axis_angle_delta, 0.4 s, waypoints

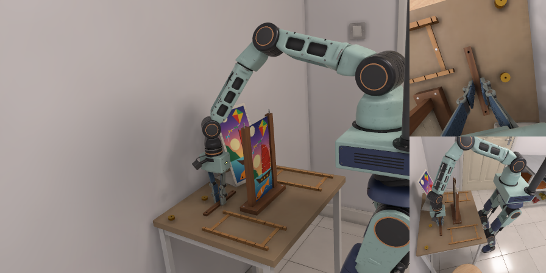R 559 103 22, 0 -1 -100, 100 2 0, 17. Base. Camera -257 1105 703, 61 -72 -32, -78 -61 -12

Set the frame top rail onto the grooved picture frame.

position: -3.0 -2.7 14.4; rotation: 0.32 0.25 -0.91 0.5; gripper: 0.0
